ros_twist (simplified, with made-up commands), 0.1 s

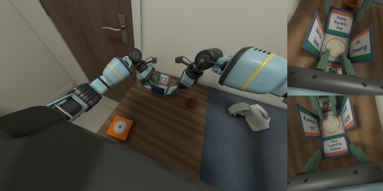R 602 -10 53, 4 34 -94, 99 -11 0, 77. L 614 104 17, -8 -69 -72, -99 12 -1, 30. Base. Camera 206 27 448, 57 22 -80, 36 -93 0

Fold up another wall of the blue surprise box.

right_twist: {linear: {x: 0.003, y: 0.050, z: 0.035}, angular: {x: -0.42, y: 0.04, z: -0.03}}
right_gripper: {position: 0.071}
left_twist: {linear: {x: 0.000, y: 0.000, z: 0.000}, angular: {x: 0.00, y: 0.00, z: 0.00}}
left_gripper: {position: 0.030}
cmd_vel: {linear: {x: 0.000, y: 0.000}, angular: {z: 0.00}}
